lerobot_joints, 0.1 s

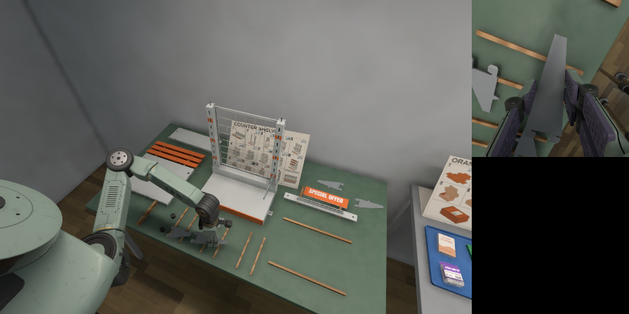R joints -35 108 94 131 78 75 -26, 537 -185 816, 0 0 -100, -93 -37 0, 35. Torso joints 618. Base. Camera 140 -499 1796, 64 31 -70, 41 -91 -2
{"j1.pos": -34.8, "j2.pos": 108.4, "j3.pos": 94.1, "j4.pos": 131.0, "j5.pos": 78.4, "j6.pos": 75.0, "j7.pos": -25.9, "grip.pos": 29, "t1.pos": 618.4, "forward.pos": 0.0, "left.pos": 0.0, "turn_left.pos": 0.0}

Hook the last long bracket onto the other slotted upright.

{"j1.pos": -38.3, "j2.pos": 107.5, "j3.pos": 92.6, "j4.pos": 132.7, "j5.pos": 80.5, "j6.pos": 73.3, "j7.pos": -20.1, "grip.pos": 20, "t1.pos": 618.5, "forward.pos": 0.0, "left.pos": 0.0, "turn_left.pos": 0.0}
